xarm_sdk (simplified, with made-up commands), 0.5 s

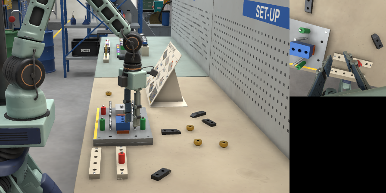R 390 48 134, 0 1 -100, 49 -87 -1, 42. Base. Camera 312 -1302 630, 9 95 -29, 100 -9 1
arm.set_servo_cartesian([390.4, 48.2, 133.8, -179.6, 0.1, 29.4])
arm.set_gripper_position(259)
base.move(0.0, 0.0, 0.0)

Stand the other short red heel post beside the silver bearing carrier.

arm.set_servo_cartesian([356.0, -54.3, 117.1, -180.0, -0.1, 29.5])
base.move(-0.1, 0.2, 0.0)
